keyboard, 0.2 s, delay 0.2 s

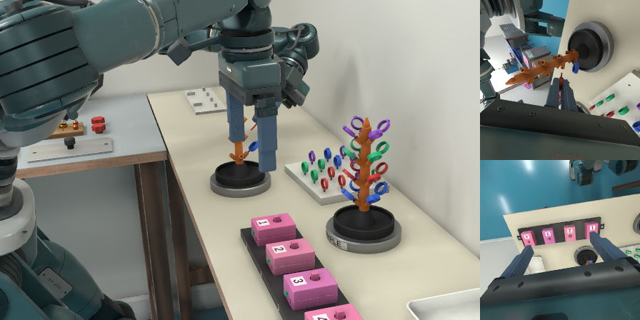R 1 288 769, 0 100 0, -32 0 95, 110. L 24 380 1167, -47 58 -67, 66 73 16, 6. Base. Camera 515, -2 37 93, 100 5 0

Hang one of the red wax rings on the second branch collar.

L> x6
